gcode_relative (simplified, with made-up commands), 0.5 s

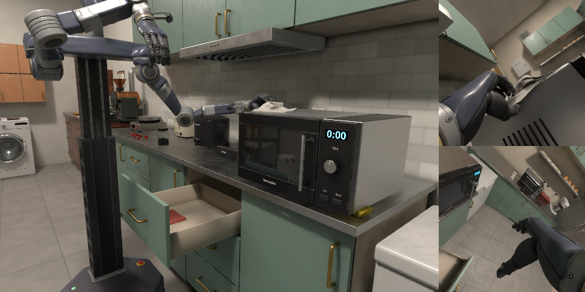R 538 61 1362, 0 0 -100, 100 0 0, 96, tips 15 -12 123, 21 106 124, 4 106 125, -13 107 122, -28 104 102. L 525 599 1190, 88 -9 -47, -47 5 -88, 29, tips 15 -25 124, 21 -69 125, 4 -69 125, -12 -69 122, -28 -71 109. Camera 1411 -347 1271, -78 59 -19, 60 80 0

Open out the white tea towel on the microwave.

T2 G91 G1 X5.4 Y-1.5 Z7.0 A0.0 B0.0 C0.0 S29.8
